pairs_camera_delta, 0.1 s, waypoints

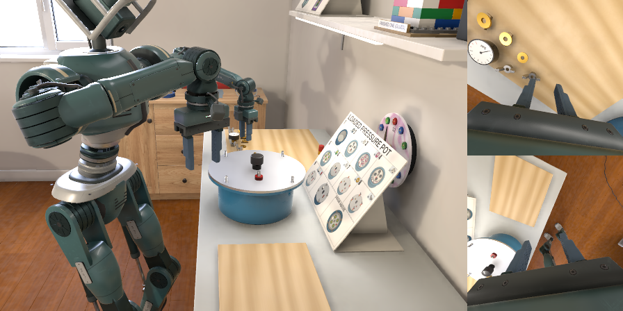R -67 10 848, -1 92 39, -79 23 -57, 58. L 49 -81 1600, 1 92 40, 52 34 -78, 38. Base. Camera 635, 1 -92 -39

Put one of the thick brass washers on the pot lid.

R: position x=+0 y=+0 z=+0 rotation rx=-0.2 ry=-0.2 rz=-0.3 | L: position x=-3 y=-5 z=+61 rotation rx=-0.1 ry=+0.0 rz=+0.3 | base forward=+0 left=+0 turn_left=+0.0
